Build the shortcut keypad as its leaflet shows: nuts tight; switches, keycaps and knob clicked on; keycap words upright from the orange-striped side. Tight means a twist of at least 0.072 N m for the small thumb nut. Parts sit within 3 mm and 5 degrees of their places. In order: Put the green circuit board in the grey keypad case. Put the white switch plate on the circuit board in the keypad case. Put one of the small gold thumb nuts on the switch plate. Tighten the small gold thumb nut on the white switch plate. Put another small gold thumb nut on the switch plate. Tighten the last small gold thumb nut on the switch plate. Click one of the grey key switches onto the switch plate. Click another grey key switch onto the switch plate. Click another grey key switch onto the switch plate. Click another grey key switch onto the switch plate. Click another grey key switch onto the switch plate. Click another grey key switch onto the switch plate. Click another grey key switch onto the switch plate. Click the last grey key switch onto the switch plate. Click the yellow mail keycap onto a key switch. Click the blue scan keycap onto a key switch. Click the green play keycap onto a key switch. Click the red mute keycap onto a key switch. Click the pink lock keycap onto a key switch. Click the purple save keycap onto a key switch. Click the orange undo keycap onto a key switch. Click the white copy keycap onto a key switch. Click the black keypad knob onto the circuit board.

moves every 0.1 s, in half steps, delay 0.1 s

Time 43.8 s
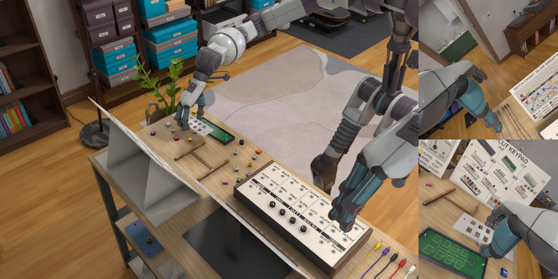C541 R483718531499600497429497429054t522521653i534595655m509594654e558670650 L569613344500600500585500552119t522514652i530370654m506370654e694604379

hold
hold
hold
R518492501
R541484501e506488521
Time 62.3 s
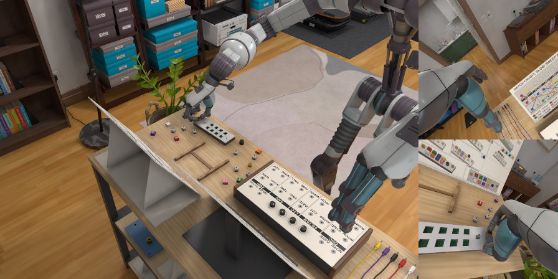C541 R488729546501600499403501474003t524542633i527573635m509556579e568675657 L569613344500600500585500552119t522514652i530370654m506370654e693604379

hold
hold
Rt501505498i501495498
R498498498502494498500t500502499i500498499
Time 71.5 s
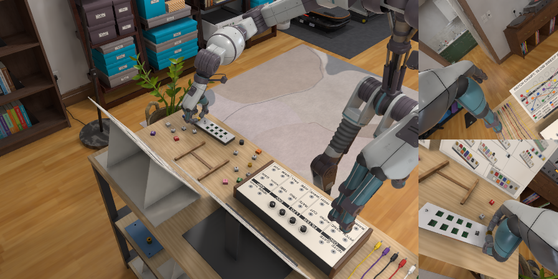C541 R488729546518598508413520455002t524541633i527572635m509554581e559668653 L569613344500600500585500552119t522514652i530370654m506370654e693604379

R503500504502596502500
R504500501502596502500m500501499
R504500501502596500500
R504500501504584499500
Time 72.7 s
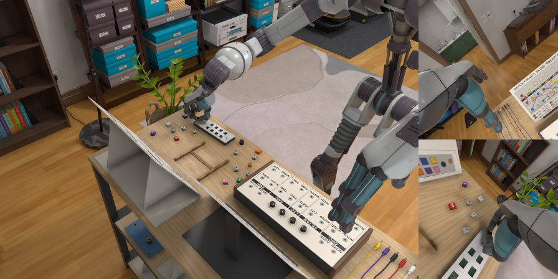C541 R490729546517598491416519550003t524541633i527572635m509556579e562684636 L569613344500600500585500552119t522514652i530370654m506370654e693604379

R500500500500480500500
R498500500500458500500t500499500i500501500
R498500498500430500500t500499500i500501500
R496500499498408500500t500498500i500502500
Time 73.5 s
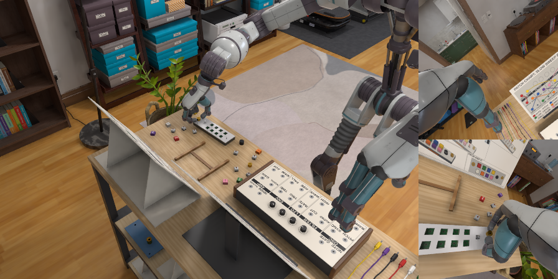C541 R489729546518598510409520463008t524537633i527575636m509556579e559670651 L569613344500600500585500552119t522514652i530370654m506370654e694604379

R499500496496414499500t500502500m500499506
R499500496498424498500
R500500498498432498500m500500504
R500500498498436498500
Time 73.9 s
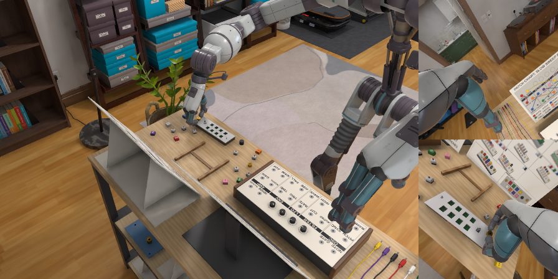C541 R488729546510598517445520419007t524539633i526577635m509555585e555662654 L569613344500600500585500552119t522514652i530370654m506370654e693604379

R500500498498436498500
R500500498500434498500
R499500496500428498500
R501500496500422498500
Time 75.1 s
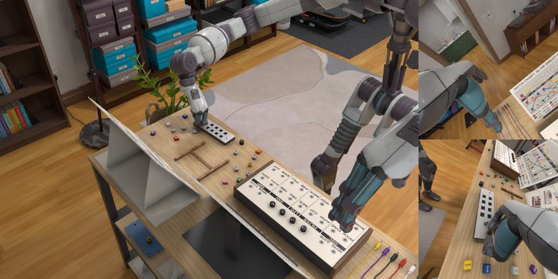C541 R488729545493598518541519411007t524539633i526577635m509555586e546661643 L569613344500600500585500552119t522514652i530370654m506370654e694604379

R500500500500504500500i501495500
R500500500500506500500
R500500500500512500500i501495500
R500500500500530500500
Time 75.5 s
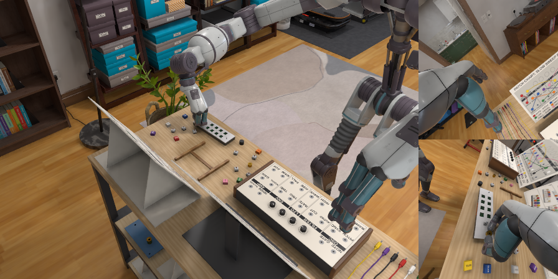C541 R488729545493598518538519409005t524539633i527573636m509555593e546661643 L569613344500600500585500552119t522514652i530370654m506370654e694604379

R498500502500548500500t500503499i500498499m500500499
R499500504500566500500t500505498i500496497m500500496
R499500504500578500500t501507497i501495496
R499500504500578502500i501495497m500500496
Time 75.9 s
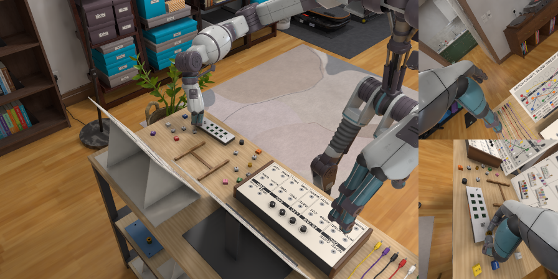C541 R488729545501598520502520402004t524540633i527572635m509555591e549661647 L569613344500600500585500552119t522514652i530370654m506370654e694604379

R501500504498574502500t501506498i501494497m500500496
R501500504498570502500i501494498m500500496
R500500502498568500500m500500496
R500500502500570500500m500500496
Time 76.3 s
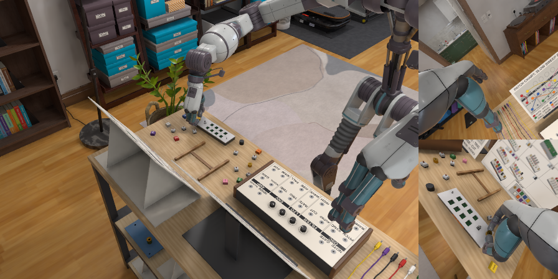C541 R488729546511598517448520417003t524541633i527572635m509555585e554661654 L569613344500600500585500552119t522514652i530370654m506370654e694604379

R503500504500574502500e513514506
R503500504500584502500m500500496
R503500504500590502500
R505500503502594500500
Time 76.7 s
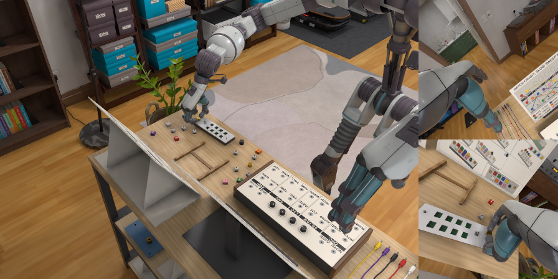C541 R488729546518598508411520458003t524541633i527572636m509555581e557666654 L569613344500600500585500552119t522514652i530370654m506370654e693604379

R504500501502596500500m500501498
R504500501502598502500
R506500501502596502500e507558436
R504500499504582499500
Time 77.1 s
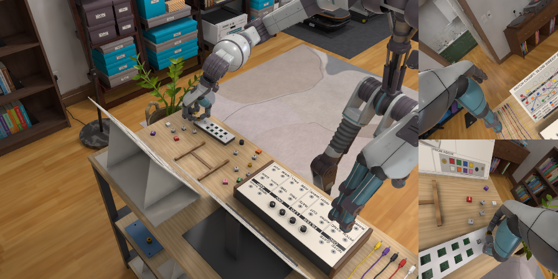C541 R489729546519598494405520523003t524541633i527572636m509556579e560678644 L569613344500600500585500552119t522514652i530370654m506370654e693604379

R504500497504564499500
R502500498504536499500
hold
R500500500502502500500
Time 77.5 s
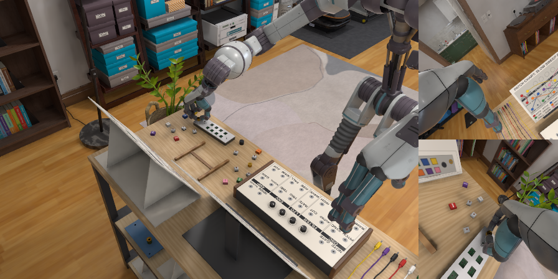C541 R490729546517598490416520550003t523541633i527572636m509556579e561683637 L569613344500600500585500552119t522514652i530370654m506370654e693604379

hold
hold
R500500498502498500500t502504499i501495498
R500500498502494500500t500501499i500498499
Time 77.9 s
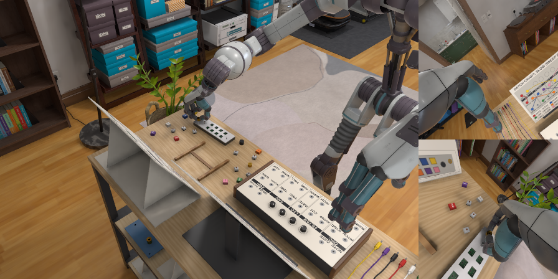C541 R490729546517598490416520550003t523541633i527572636m509556579e561683637 L569613344500600500585500552119t522514652i530370654m506370654e693604379

R500500500500476500500t500499500i500501500
R498502500500454500500
R498502498500426500500t500499500i500501500e492450558
R496500499498404500500t500499500i500501500
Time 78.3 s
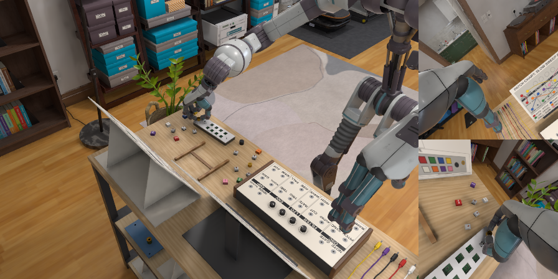C541 R489729546519598497405519523005t523539633i527574636m509556579e559678643 L569613344500600500585500552119t522514652i530370654m506370654e693604379

R496500499498392500500t500498500i500502500
R498502498498390500500t500498500
R497500496496396499500
R497500496496406499500t501500500
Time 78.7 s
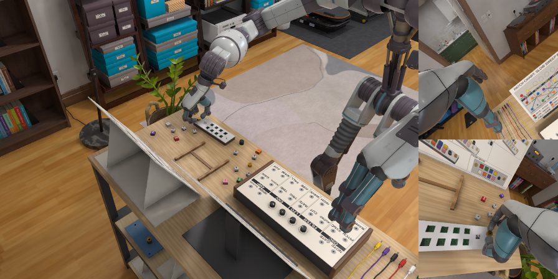C541 R489729546517598512415520452008t523537633i527575636m509556579e557666653 L569613344500600500585500552119t522514652i530370654m506370654e693604379

R497500496496418499500t500502500
R500500498498426498500i499502500m500499505
R500500498498432498500
R499500496498436498500t500501500m500499505
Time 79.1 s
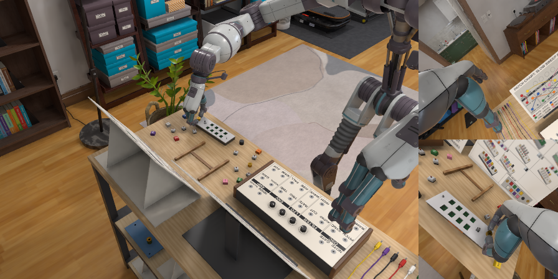C541 R488729546510598518447520417007t523539633i527576636m509555581e554661655 L569613344500600500585500552119t522514652i530370654m506370654e693604379

R499500496498436498500
R499500496500434498500
R502500498500426498500
R501500496500422498500
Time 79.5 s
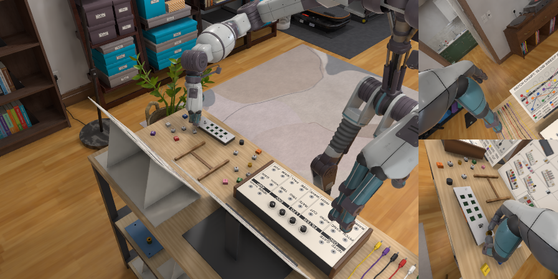C541 R488728546502598520490520402007t523539633i526577636m509555584e551659652 L569613344500600500585500552119t522514652i530370654m506370654e693604379

R503500495500424498500
R501500496500434498500
R502500498500458500500
hold
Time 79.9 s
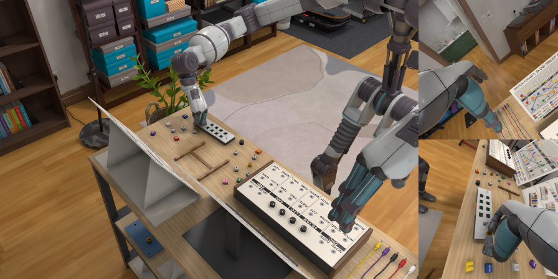C541 R487729545492598517539519410007t523539633i526577636m509555584e546660644 L569613344500600500585500552119t522514652i530370654m506370654e693604379

hold
hold
hold
R500500500502502498500i501498500m500500509
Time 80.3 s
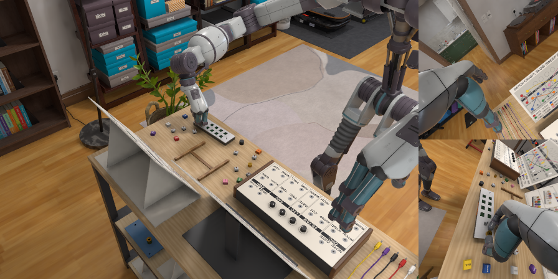C541 R488729545492598517540519411007t523539633i526577636m509555584e546660643 L569613344500600500585500552119t522514652i530370654m506370654e693604379

Ri501495500
R500500500500506500500i501495500
R500500500500514500500i500495500
R500500502500530500500t501501500i500499499
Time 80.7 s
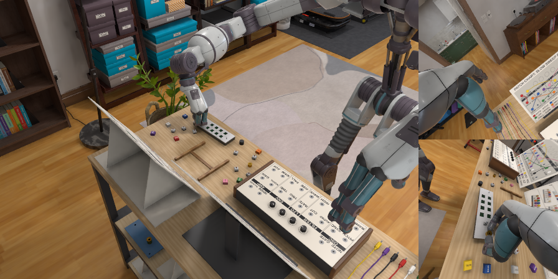C541 R488729545493598518538519409005t523539633i527573636m509554593e546660643 L569613344500600500585500552119t522514652i530370654m506370654e693604379

R498500502500548500500t501503499i500498498m500500499
R499500504500566500500t501506498i501496497m500499496
R499500504500578502500t501507498i501495498
R499500504498578502500m500499496e521490539
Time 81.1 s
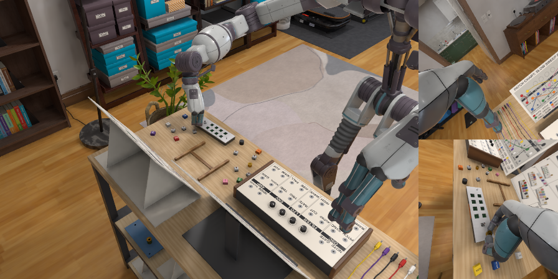C541 R488729545502598520495520402002t524541633i527573635m509554590e550660650 L569613344500600500585500552119t522514652i530370654m506370654e694604379

R499500504498574502500i501494497m500500496
R501500504498570500500t501506498i501494497m500500496
R500500502500568500500i501493497m500500496
R500500502500570502500m500500496
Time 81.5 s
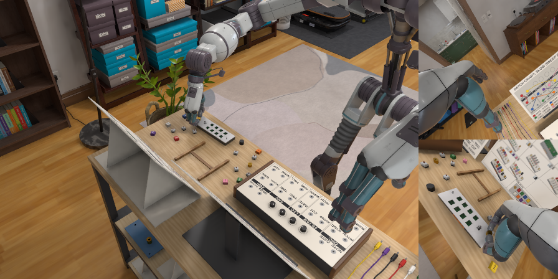C541 R488729546511598517448520417002t523541633i527572635m509554586e553660655 L569613344500600500585500552119t522514652i530370654m506370654e694604379

R501500504500574502500
R501500504500582502500i501494497m500500496
R503500504500590502500
R503500504500596502500
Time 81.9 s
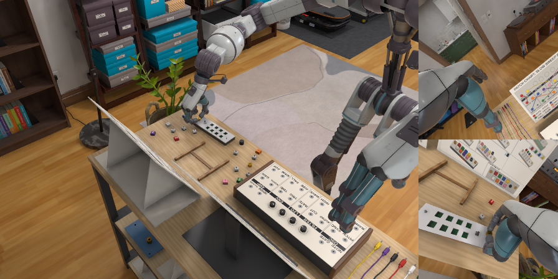C541 R489729546518598508412520458002t523541633i527572636m509554581e557665654 L569613344500600500585500552119t522514652i530370654m506370654e694604379

R503500504502598502500m500501498
R505500503502598500500e507554446
R504500501504594499500
R504500501504582501500
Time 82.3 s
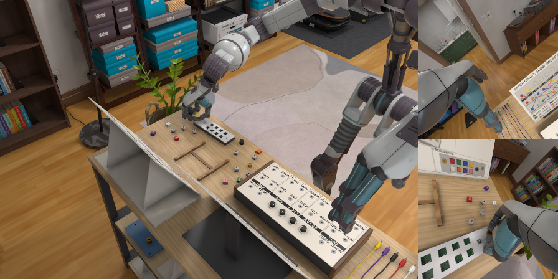C541 R489729546520598496403520515002t523541633i527572636m509555579e559673648 L569613344500600500585500552119t522514652i530370654m506370654e694604379

R504500499504564501500
R502500500502538500500
hold
hold
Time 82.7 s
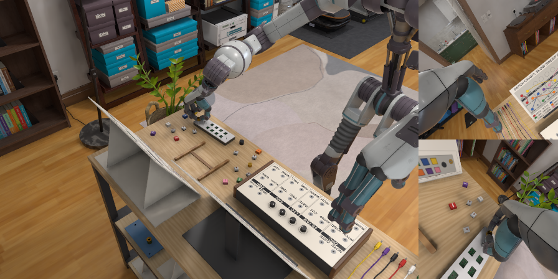C541 R490729546517598489416520550002t523541633i527572636m509555579e560682638 L569613344500600500585500552119t522514652i530370654m506370654e693604379

hold
R500500500502498500500t502504499i501495498m500501500
R500500500502494500500t500501499i500498499
R498500500500476500500t500499500i500501500m500499500
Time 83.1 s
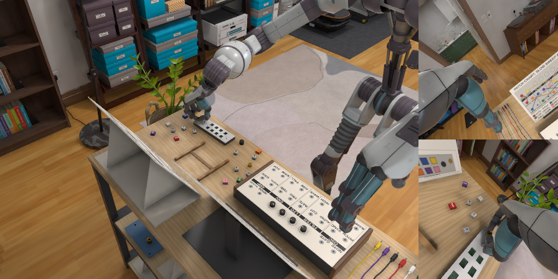C541 R490729546517598491416520550003t523541633i527572636m509555579e560682637 L569613344500600500585500552119t522514652i530370654m506370654e694604379

R498500498500454500500m500499500e493468540
R498500498500424500500t500499500i500501500
R496500499500404500500t500499500i500501500
R496500499498392500500t500498500i500502500
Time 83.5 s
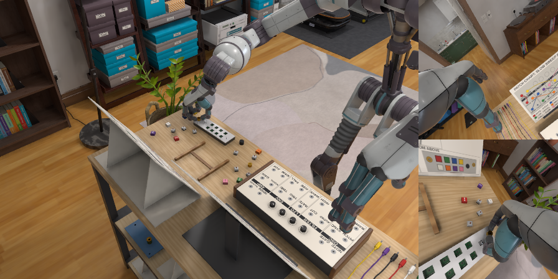C541 R489729546520598499403520514005t523540633i527574636m509554579e558676644 L569613344500600500585500552119t522514652i530370654m506370654e693604379

R496500499496390501500t500498500
R496500499496396499500
R497500496496406499500t500500499
R499500496496418499500t500501500
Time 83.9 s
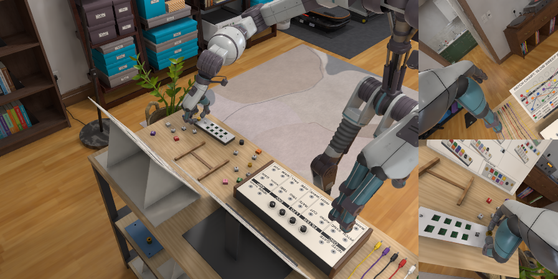C541 R488729546515598514424520438007t523538633i527576636m509554579e555663655 L569613344500600500585500552119t522514652i530370654m506370654e694604379

R498500498498428498500t500502500
R498500498498434498500
R499500496498436498500i499501500
R500500498498436498500i499500500
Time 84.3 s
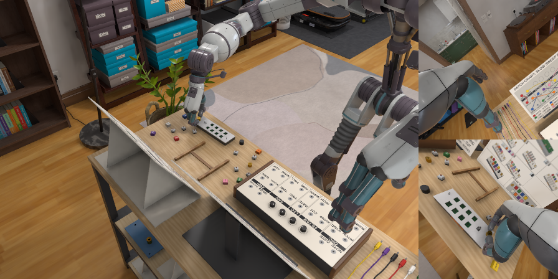C541 R488729546508598518457520412006t523539633i527576636m509554579e553659655 L569613344500600500585500552119t522514652i530370654m506370654e693604379

R499500496500434498500
R499500496500428500500
R501500496500422500500
R501500496500424498500
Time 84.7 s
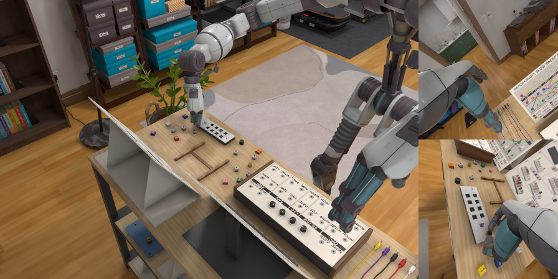C541 R488729545498598519503519402006t523539633i526576636m509554579e549659650 L569613344500600500585500552119t522514652i530370654m506370654e693604379

R502500498500434498500
R502500498502458498500
hold
hold
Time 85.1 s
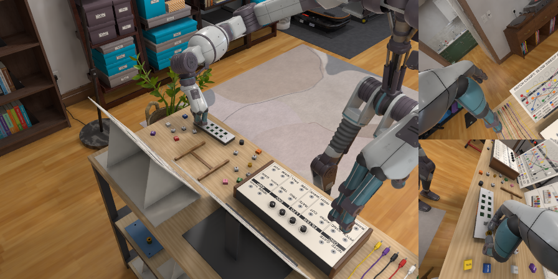C541 R488729545492598517540519411006t523539633i526576636m509554579e546659644 L569613344500600500585500552119t522514652i530370654m506370654e693604379

hold
R502500500500502500500t501500501i500496500m499500514
R500500500500504500500i501494500
R500500500500506500500t501500500
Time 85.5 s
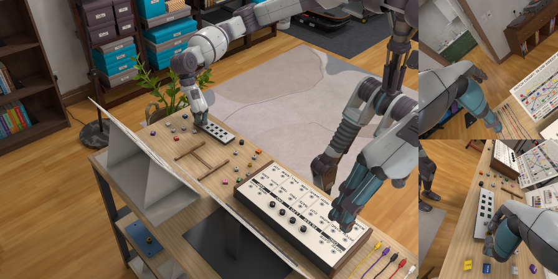C541 R488728545492598518539519410005t523539633i527573636m508554589e545660643 L569613344500600500585500552119t522514652i530370654m506370654e693604379

R500500500500512500500t501501500i500499499
R500500502500530500500t501504499i501498498m500500499
R498500502500548500500t501507498i501496497m501499496e511490528
R499500504500566500500t501508497i501495497
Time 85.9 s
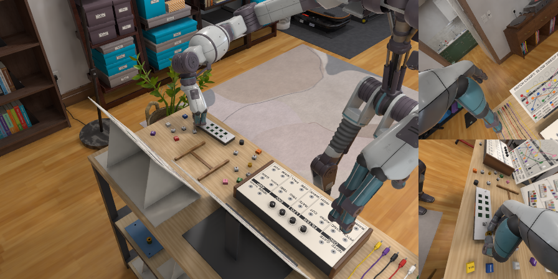C541 R488728545495598519526520405004t523539633i527572635m508554592e546660645 L569613344500600500585500552119t522514652i530370654m506370654e694604379

R499500504500578500500m500500496
R499502504500580500500i501493497m500500496
R501502504498574502500m500500496
R501500504498568502500m500500496
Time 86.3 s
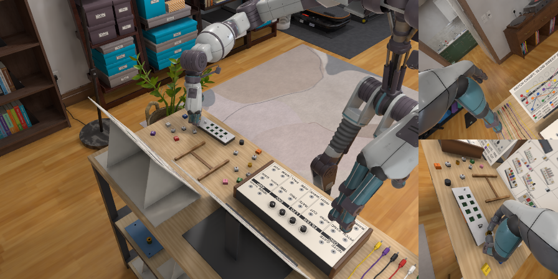C541 R488728546507598519469520407002t523541633i527572636m509554586e551658653 L569613344500600500585500552119t522514652i530370654m506370654e694604379

R503500504500566502500
R500500502500570502500t502506498m500500496
R502500502500574502500
R503500504500582502500m500500496
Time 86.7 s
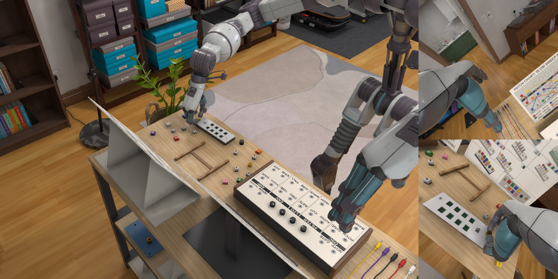C541 R488729546514598515434520428002t523541633i527572636m509554582e553659655 L569613344500600500585500552119t522514652i530370654m506370654e693604379

R503500504500590500500
R505500503500596500500m500501498
R504500501502598502500e509550460
R504500501502598502500
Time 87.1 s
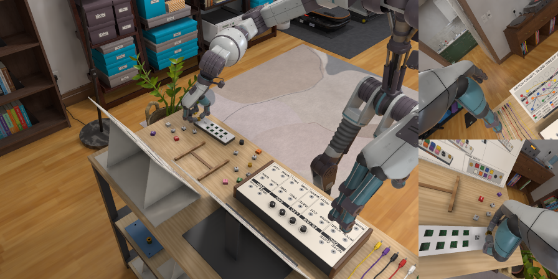C541 R489729547520598501403520490002t523541633i527572636m509555579e557669651 L569613344500600500585500552119t522514652i530370654m506370654e693604379

R504500499504596501500
R504500499504582501500
R504500497504564501500
R502500498502538500500e498520466
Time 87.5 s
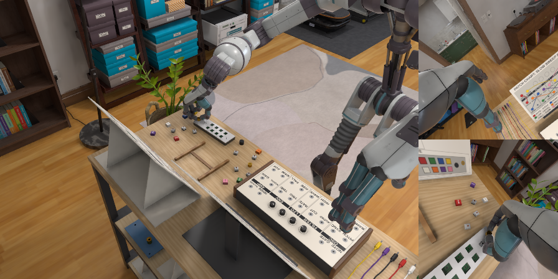C541 R490729546518598492411520541002t523541633i527572636m509555579e559677642 L569613344500600500585500552119t522514652i530370654m506370654e693604379

R502500498
hold
hold
R500500500502498500500t502504499i501495497m500501500
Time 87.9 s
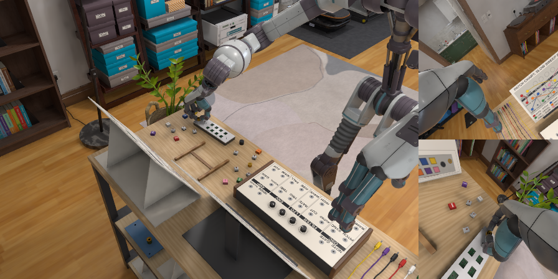C541 R490729546517598490416520550002t523541633i527572636m509555579e559680638 L569613344500600500585500552119t522514652i530370654m506370654e694604379

R500500500502494500500t500501499i500498499
R500500498500476500500t500499500i500501500m500499500
R498500498500454500500m500499500
R496502499500424500500t500499500i500501500
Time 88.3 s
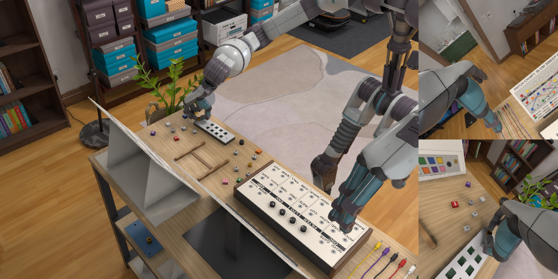C541 R490729546519598494409520536004t523540633i527574636m509554579e558677642 L569613344500600500585500552119t522514652i530370654m506370654e693604379

R496500499500402500500t500499500
R496500499498392500500t500497500i500502500e490432567
R498500498496392501500
R498500498496398499500i500502500
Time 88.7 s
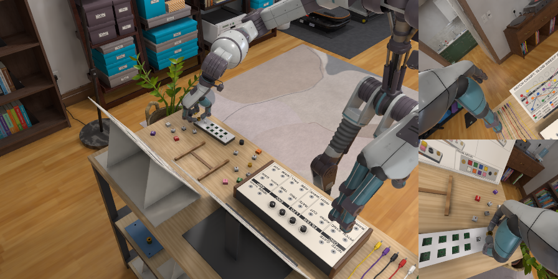C541 R489729546518598509408520467007t523538633i527575636m509554579e556665653 L569613344500600500585500552119t522514652i530370654m506370654e693604379

R497500496496406499500t501500500
R497500496496418499500t500502500
R498500498498428498500t500502500i499502500m500500503
R498500498498434498500t500502500
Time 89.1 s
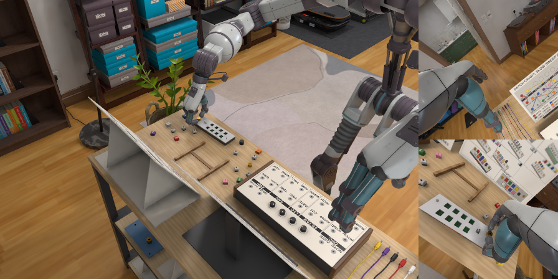C541 R488729546512598516438520424007t523538633i527576636m509554579e554659655 L569613344500600500585500552119t522514652i530370654m506370654e693604379

R500500498498436498500m500500503
R502502498498438498500
R501500496500436498500
R501500496500428498500
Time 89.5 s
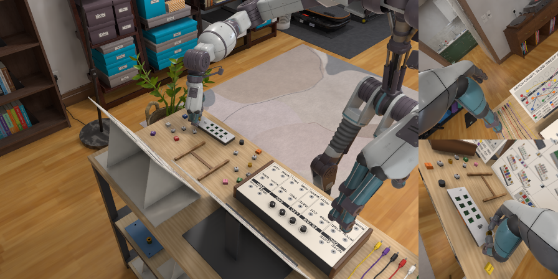C541 R488728546503598519483519403007t523539633i526578636m509554582e550657653 L569613344500600500585500552119t522514652i530370654m506370654e693604379

R501500496500420498500i501500500
R501502496500424498500
R501500496502434500500
R500500498502460500500
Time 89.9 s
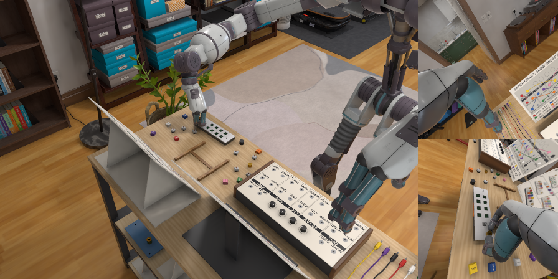C541 R488729545494598518529519406007t523539633i527578636m509554582e547658647 L569613344500600500585500552119t522514652i530370654m506370654e693604379

R502500500502484498500i499500500
hold
R500500500
Rt501500501i500498500m500500511
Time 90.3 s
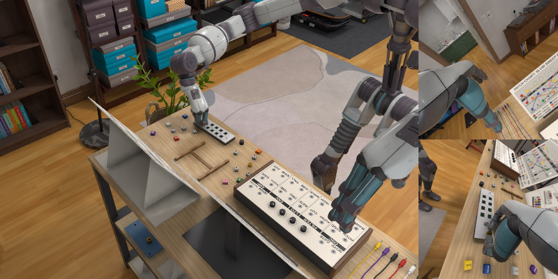C541 R488728545493598517540519411007t523539633i526578636m509554582e545658644 L569613344500600500585500552119t522514652i530370654m506370654e693604379

Ri501494500
R500500500500504500500t501500500
R500500502500508500500i501494500
R500500502500514500500i500494500
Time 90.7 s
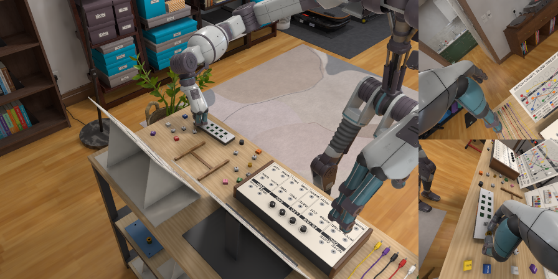C541 R488728545493598518539519410005t524539633i527573636m509554593e545658644 L569613344500600500585500552119t522514652i530370654m506370654e693604379

R498500502500530500500t500502499i500498498m500500499
R498502502500548500500t501505498i501496497m500500496
R499502504500566500500t501507498i501495496
R499500504500578500500m500500496e520486541
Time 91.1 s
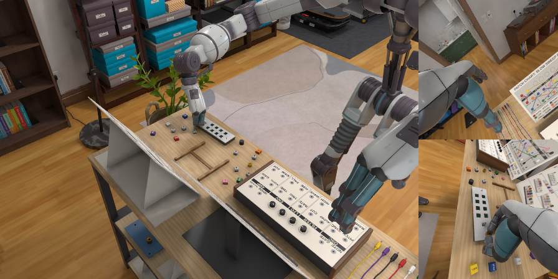C541 R488729545498598520515520403004t524540633i527572635m509554591e547658647 L569613344500600500585500552119t522514652i530370654m506370654e694604379

R499500506500578500500t501507498i501494497m500500496
R501500504498572502500t501506498i501493497m500500496
R501500504498568502500m500500496
R501500504500568500500
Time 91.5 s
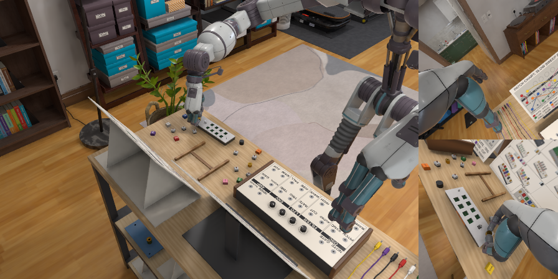C541 R488728546509598518459520411002t524541633i527572636m509555585e551657655 L569613344500600500585500552119t522514652i530370654m506370654e693604379

R501500504500570500500m500500496
R503500504500574502500
R503500504500582502500m500500496
R503502504500590502500
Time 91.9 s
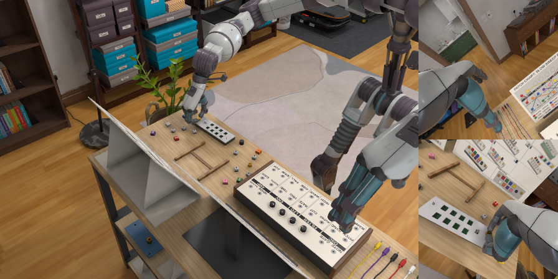C541 R488729546517598512420520444002t524541633i527572636m509555581e554660656 L569613344500600500585500552119t522514652i530370654m506370654e693604379

R505500503500596502500m500501498
R505500503502598502500
R504500501502598500500e505554448
R504500499502596500500
